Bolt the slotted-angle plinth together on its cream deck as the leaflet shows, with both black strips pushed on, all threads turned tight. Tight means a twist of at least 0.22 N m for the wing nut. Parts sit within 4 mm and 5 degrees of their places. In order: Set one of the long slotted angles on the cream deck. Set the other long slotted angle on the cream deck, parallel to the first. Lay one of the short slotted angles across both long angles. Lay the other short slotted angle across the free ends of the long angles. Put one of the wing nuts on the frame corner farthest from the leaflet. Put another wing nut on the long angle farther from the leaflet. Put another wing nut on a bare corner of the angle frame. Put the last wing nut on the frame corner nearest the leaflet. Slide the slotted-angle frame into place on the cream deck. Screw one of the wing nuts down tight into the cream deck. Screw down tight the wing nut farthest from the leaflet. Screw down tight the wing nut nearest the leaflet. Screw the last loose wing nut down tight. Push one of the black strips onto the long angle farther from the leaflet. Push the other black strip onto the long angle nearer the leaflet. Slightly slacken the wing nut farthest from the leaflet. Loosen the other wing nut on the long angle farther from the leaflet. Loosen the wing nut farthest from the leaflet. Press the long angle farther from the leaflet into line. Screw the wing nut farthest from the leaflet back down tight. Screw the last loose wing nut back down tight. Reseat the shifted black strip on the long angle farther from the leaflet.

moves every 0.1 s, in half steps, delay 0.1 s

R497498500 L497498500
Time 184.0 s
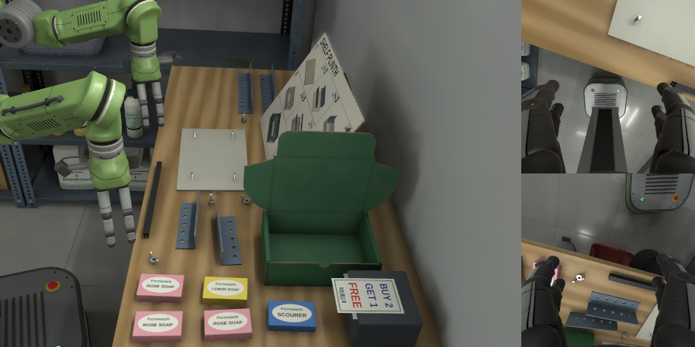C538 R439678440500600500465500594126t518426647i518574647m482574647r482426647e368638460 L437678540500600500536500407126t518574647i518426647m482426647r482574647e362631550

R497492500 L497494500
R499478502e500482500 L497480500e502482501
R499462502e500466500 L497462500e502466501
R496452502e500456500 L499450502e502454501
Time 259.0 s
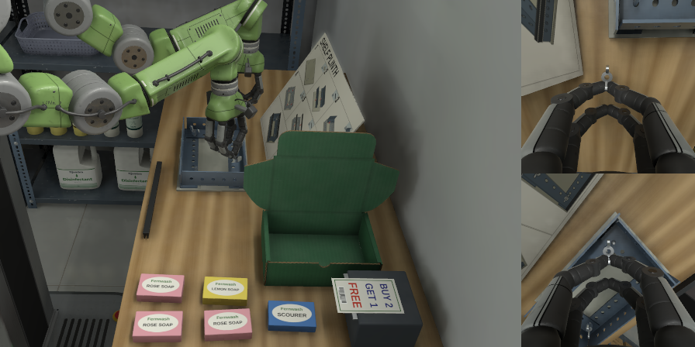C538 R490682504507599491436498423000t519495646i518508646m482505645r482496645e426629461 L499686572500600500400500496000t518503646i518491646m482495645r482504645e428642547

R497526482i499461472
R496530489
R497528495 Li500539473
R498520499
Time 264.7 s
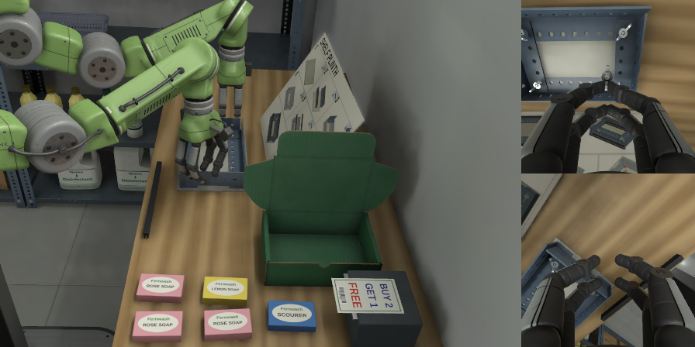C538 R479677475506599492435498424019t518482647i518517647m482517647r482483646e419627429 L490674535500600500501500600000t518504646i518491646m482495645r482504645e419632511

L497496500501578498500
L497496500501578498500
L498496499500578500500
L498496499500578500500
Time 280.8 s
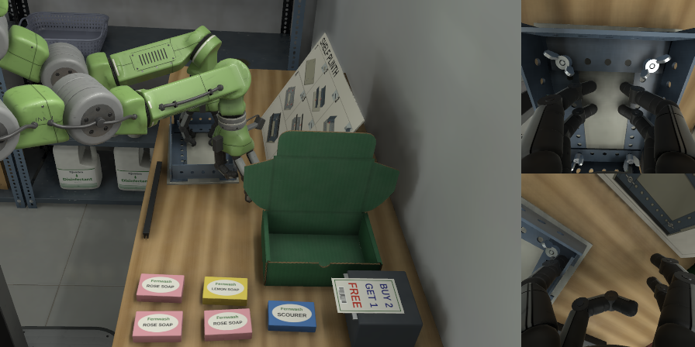C538 R494690485507600495570492429111t519438648i518565647m482565646r482523602e433619439 L472694534500600500599500514030t518523647i518477647m482477646r482523646e401637505

R493502541
R520500539t500496499 Lm500496502
R543500526
R551500507
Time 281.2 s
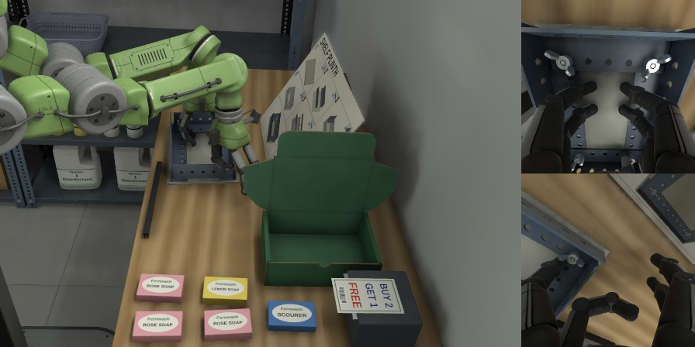C538 R494691492506600494571492430114t518435647i518565647m482565646r482522598e434617443 L472694534500600500599500514030t518523647i518477646m482478646r482524646e401637505

R545500485 Lm500495502
R528502468
R504502460
R479502465 Lt501500500
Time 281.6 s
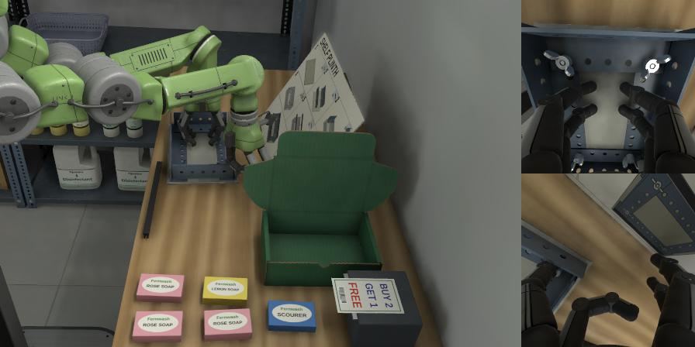C538 R501690489506600495571492430117t519431646i518565647m482565646r482522598e440613444 L472694534500600500599500514030t518523647i518477646m482477646r482523646e401637505

R459502478e458526472 Le492512497
R451502497
R455504518 Lr500503501
R473502534
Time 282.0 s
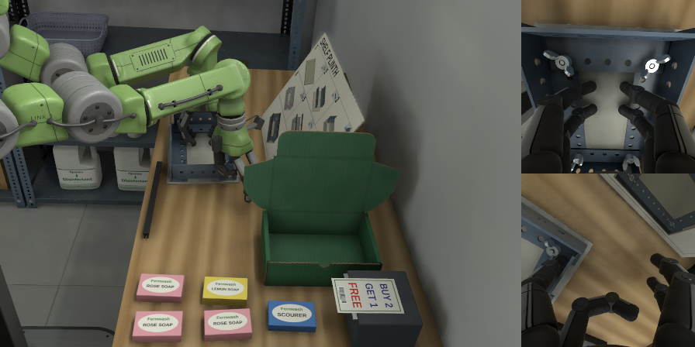C538 R494690485507600495571492430111t519438648i518565647m482565646r482522598e433618439 L472694534500600501599500514030t519523647i518476646m482477646r482523646e401638505

R498500542 Lr500503502
R523500539
R544502525
R550500504
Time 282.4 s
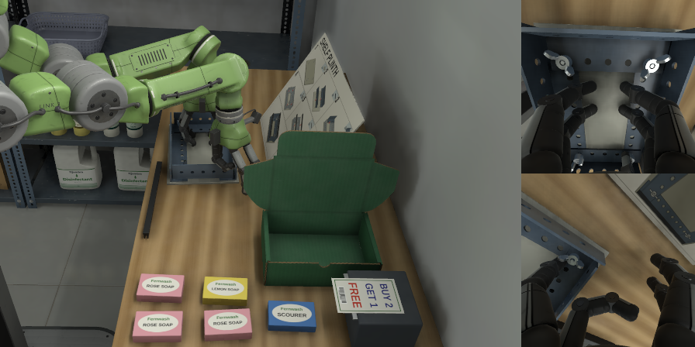C538 R494691493506600494571492430114t518435647i518565647m482565646r482522598e435616444 L472694534501600501599499514030t519523647i518477646m482477646r482523647e401638505

R546500481 Li500500502m500496503
R525502466
R500502462
R475502467 Lr500503501
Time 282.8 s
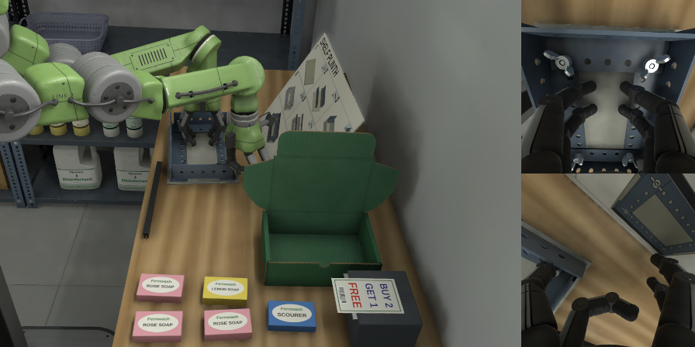C538 R501691489506600495571492430117t519432646i518565647m482565646r482522598e441612444 L472694534500600500599499514030t519523647i518476647m482477647r482523647e401638505

R457502481 Lm500496502
R452502500
R455502521 Li500501501
R475502534
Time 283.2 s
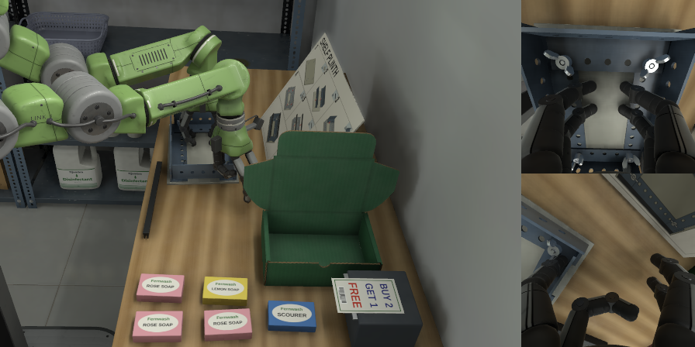C538 R494691486507600495570492430111t519438648i518565647m482565646r482522598e433618439 L472694534500600501599500514030t519523647i518477647m482477647r482523647e401638505

R502502542
R527502537
R547500522
R550500499
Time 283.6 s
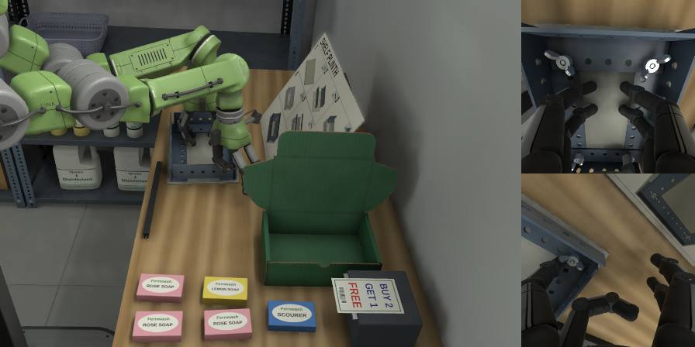C538 R495691493506600494571492430114t518434647i518565647m482565646r482522598e435615444 L472694534501600501599499514030t519523647i518477647m482477647r482524647e401638505

R542500480 Lr500502500
R522502466
R497502462 Li500500501
R474502469
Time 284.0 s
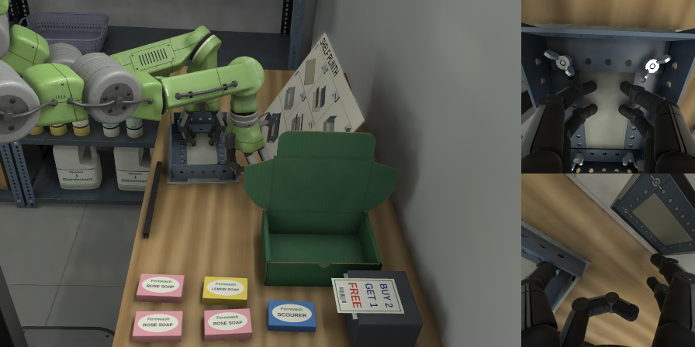C538 R501691488506600495571492430118t519431646i518565647m482565646r482522598e440612444 L472694534500600500599500514030t519523647i518477647m482477647r482524647e401638505

R455502482 Li500501500m500495502r500501501
R450502501
R457504522 Li500501500
R479502537 Lm500496502
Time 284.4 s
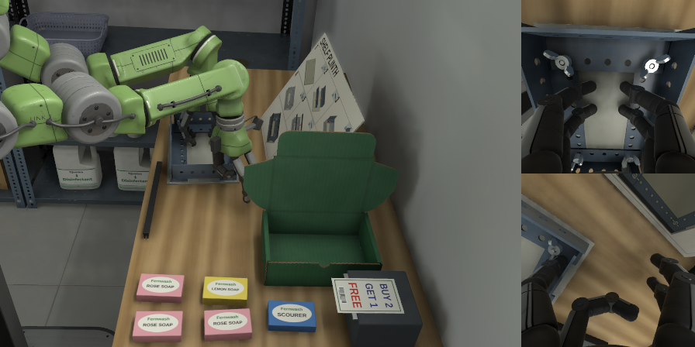C538 R493691486507600495571492430111t519438648i518565647m482565646r482522598e433618439 L472694534500600500599500514030t519523647i518476647m482477646r482523646e401638506

R505502542
R524502534
R529502518
R527502504 Li500501501
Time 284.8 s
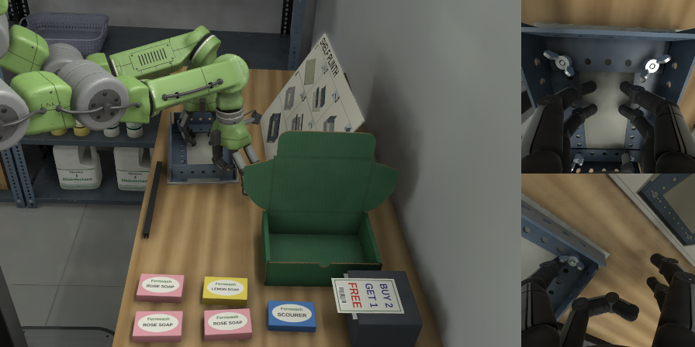C538 R494691493506600494571492430114t517434647i518565647m482565646r482522598e435615444 L472694534501600500599499514030t519523647i518477646m482477646r482524647e401638505

R524502496 Lr500501501
R520502491
R517504488
R517504488 Lr500500501
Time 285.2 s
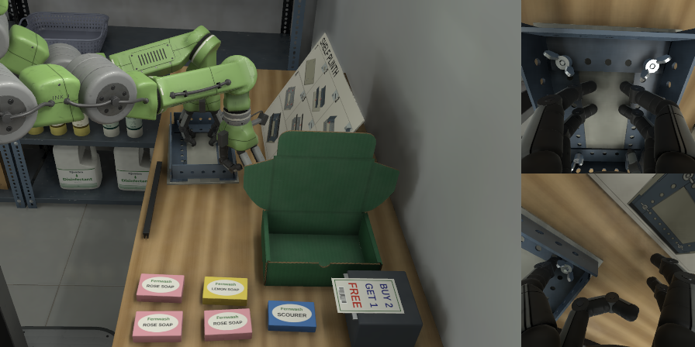C538 R497692492506600495572492431121t517428645i518565647m482565646r482522598e438613445 L472694534501600500599499514030t519523647i518477646m482477646r482524647e401638505

R516506487 Li500501501
R516506487
R516506487
R516506487
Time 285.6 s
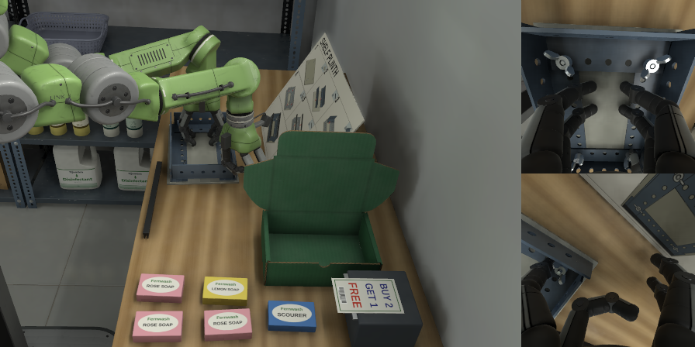C538 R499692491506600495572493431126t518423643i518565647m482565646r482522598e439613445 L472694534501600500599499514030t519523647i518477646m482477646r482524647e401638505

R514506486
hold
Lr500499500
Li500501502
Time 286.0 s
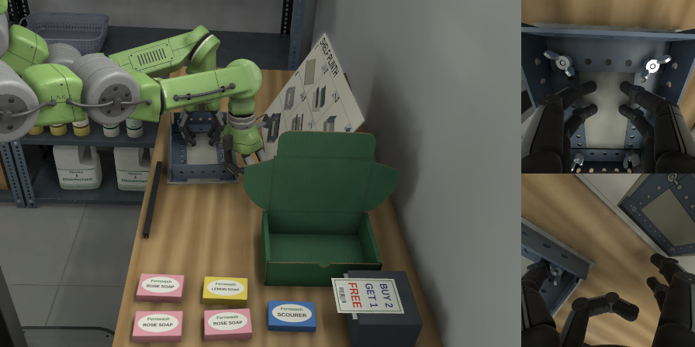C538 R500692490506600496572493431126t518420642i518565647m482565646r482522598e440613444 L472694534501600500599499514030t519523647i518477646m482477646r482524647e401638505

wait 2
R502502497 Lr500498501
R493498505 Lm500494503
R486492512
R482484513 Lr500498500
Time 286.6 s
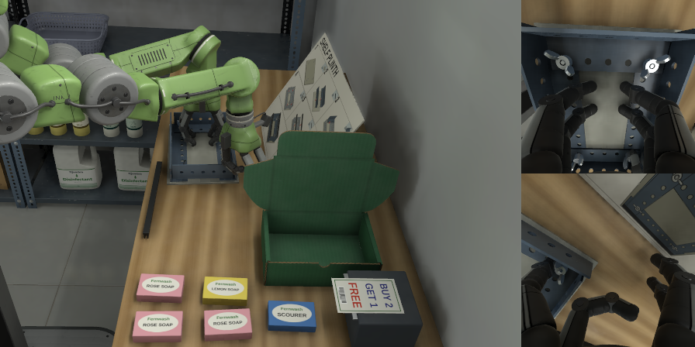C538 R499692491506600495571492430122t518427644i518565647m482565646r482522598e439613445 L472694534501600501599499514030t519523647i518477647m482477647r482523647e401638505

R487470510 Lm500495502r500499500
R492460504500502500500
R482458501500516500500
R460464502502534501500 Li500502500
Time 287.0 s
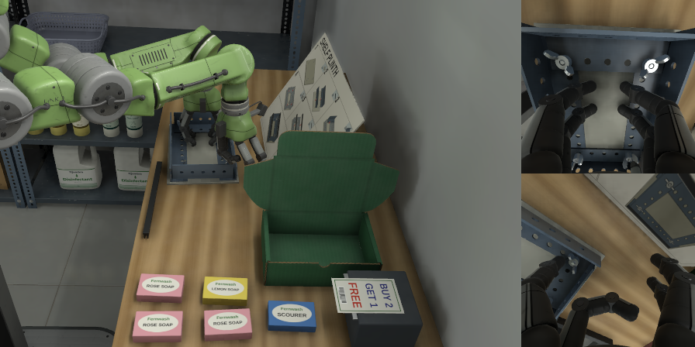C538 R496685493507600495570492429114t518434647i518565647m482565646r482522598e437613445 L472694534500600501599500514031t519523647i518476647m482476647r482522647e401638505

R441478504500552503500 Lm500496502
R427490505500564503500
R419496505500570503500
R418498504500572503500 Li500503500r500500499
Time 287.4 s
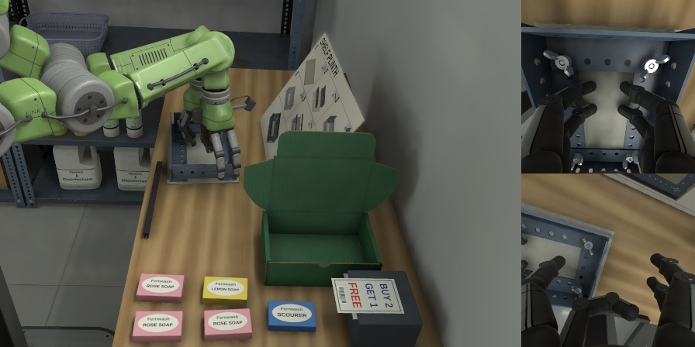C538 R483680494504600494537493407114t518435647i518565647m482565646r482522598e429616442 L472694534500600500599500514031t519523647i518476647m482476647r482523647e401638505

R419498505499572504500e460516486 Le491512495
R419498505499570504500 Lm500496502
R419498505498570503500
R423498503498568503500 Lt499500500r500501501
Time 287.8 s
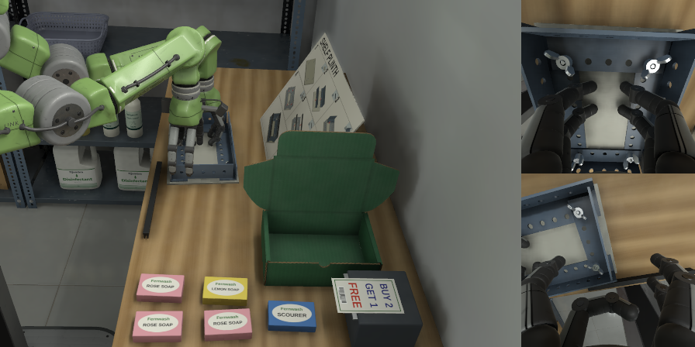C538 R465680494499600494486494401114t518435647i518565647m482565646r482522598e419621439 L472694534500600500599500514030t519523647i518477646m482477646r482522646e401638506

R432498505498562503500
R443498504498552503500
R458498502496538502500
R470500502496526502500 Lm500495502
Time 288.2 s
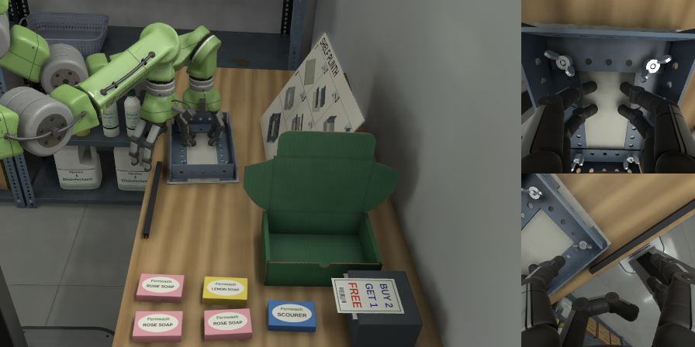C538 R451679495496600494447493416114t518435647i518565647m482565646r482522598e412625436 L472694534500600500599500514030t518523646i518477646m482477646r482522646e401638505

R486502502498514503500 Li500501501
hold
Lm500494503
hold
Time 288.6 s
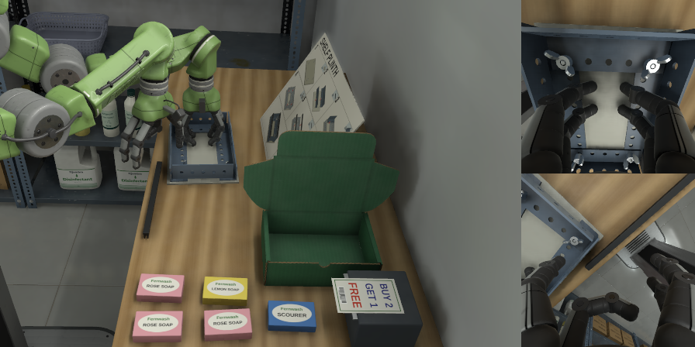C538 R448679495494600493439491421114t518435647i518565647m482565646r482522598e411626436 L472694534500600500599500514030t518523646i518477646m482477646r482522646e401638505

hold
Lr500502501
R502502501
R503502502
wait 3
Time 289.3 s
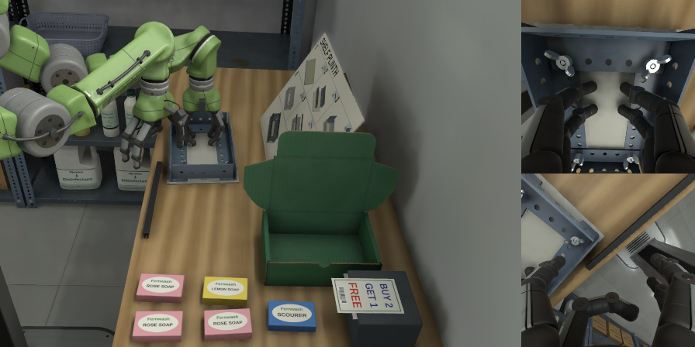C538 R448679496494600493440491421114t518435647i518565647m482565646r482522598e411626436 L472694534500600500599500514030t518523646i518477646m482477646r482522646e401638505

R502514501501500498500 Lm500493503
R502528501501502498500
R500540500 Li500501502r500503501
R503544500
